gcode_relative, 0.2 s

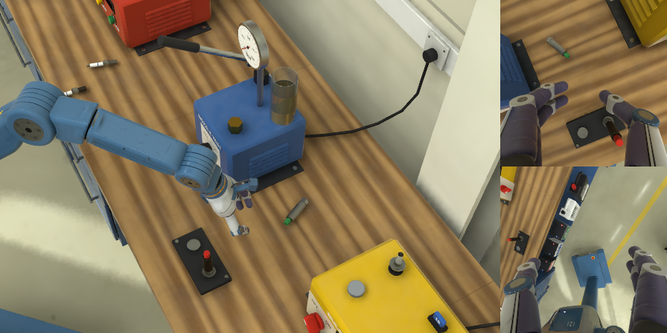R 528 -242 1291, 19 13 -97, -24 -96 -18, 126, tips 0 -75 146, 12 74 147, -12 74 147. L 724 330 1044, 35 20 -92, 31 -95 -8, 45, tips 0 32 145, 12 -31 146, -12 -31 146. Camera 973 -454 2345, -17 57 -80, 96 28 0

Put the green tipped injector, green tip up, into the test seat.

T2 G91 G1 X19.4 Y29.6 Z-23.1 A1.9 B-5.4 C5.0 S45.6
